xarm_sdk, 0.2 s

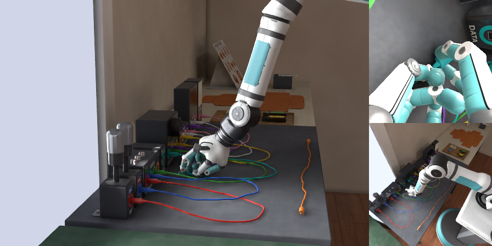R 692 120 2, 61 -13 -78, 4 -98 19, 20, tips 0 13 127, 23 -8 147, 14 20 146, 14 -10 106, 22 8 82. Base. Camera 407 1730 519, 18 -96 -21, -98 -19 0
arm.set_servo_cartesian([691.7, 120.0, 1.8, 166.1, -36.4, 10.6])
arm.set_gripper_position(108)
arm.move_thumb(0.0, 12.6, 126.7)
arm.move_index(23.5, -8.0, 146.6)
arm.move_middle(14.2, 19.6, 146.4)
arm.move_ring(14.3, -9.6, 105.5)
arm.move_little(21.7, 8.3, 81.9)
base.move(0.0, 0.0, 0.0)

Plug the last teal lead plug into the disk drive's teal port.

arm.set_servo_cartesian([691.8, 119.9, 7.5, 166.2, -36.3, 10.5])
arm.set_gripper_position(147)
arm.move_thumb(0.0, 27.5, 102.3)
arm.move_index(16.4, 9.3, 140.6)
arm.move_middle(17.0, 0.5, 139.2)
arm.move_ring(12.0, -17.5, 92.9)
arm.move_little(20.3, 6.7, 93.5)
base.move(0.2, 0.0, 0.0)
